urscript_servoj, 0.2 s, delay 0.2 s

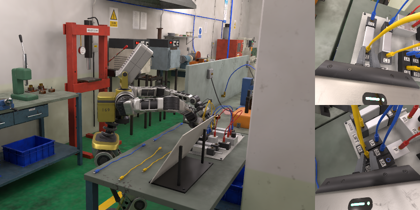R joints 106 39 -117 106 64 -32 46, 539 -68 75, 55 45 -70, 64 -77 1, 13. L joints 87 27 -93 69 82 -39 10, 672 81 77, 59 -42 -69, -58 -82 0, 13. Torso joints 355. Base. Camera 10 -1972 672, 12 97 -22, 99 -12 4
servoj([1.8447, 0.6794, -2.0477, 1.8543, 1.1213, -0.5520, 0.7989]) # right
rq_move(226) # right
servoj([1.5229, 0.4799, -1.6235, 1.2003, 1.4367, -0.6887, 0.1682]) # left
rq_move(226) # left
set_torso([0.355])
set_base([0.000, 0.000, 0.0000])

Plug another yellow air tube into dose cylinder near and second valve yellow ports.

servoj([1.8153, 0.6618, -2.0542, 1.8298, 1.1122, -0.5425, 0.8006]) # right
rq_move(255) # right
servoj([1.4972, 0.4628, -1.6255, 1.1691, 1.4476, -0.6822, 0.1435]) # left
rq_move(255) # left
set_torso([0.354])
set_base([0.000, 0.000, -0.0004])
